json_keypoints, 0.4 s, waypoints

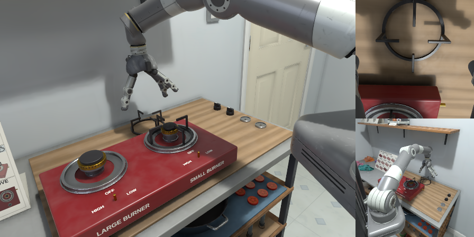R 612 498 962, 0 -2 -100, 50 -87 2, 152, tips 0 -93 176, 30 124 157, 0 90 178, -30 124 157. Base. Camera -275 455 1289, 90 -8 -43, -12 -99 -6
{"arm": {"points": [611.0, 500.1, 1082.1, 568.8, 572.6, 960.5, 654.2, 423.0, 963.7], "thumb": [0.0, -92.7, 176.0], "index": [30.3, 124.2, 156.8], "middle": [0.0, 90.3, 177.9], "ring": [-30.3, 124.2, 157.1]}, "base": [0.0, 0.0, 0.000]}

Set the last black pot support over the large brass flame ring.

{"arm": {"points": [622.1, 503.9, 1058.4, 580.8, 577.4, 937.2, 666.1, 427.7, 939.7], "thumb": [0.0, -92.2, 175.7], "index": [30.3, 124.0, 156.9], "middle": [0.0, 90.5, 177.8], "ring": [-30.3, 123.9, 157.5]}}
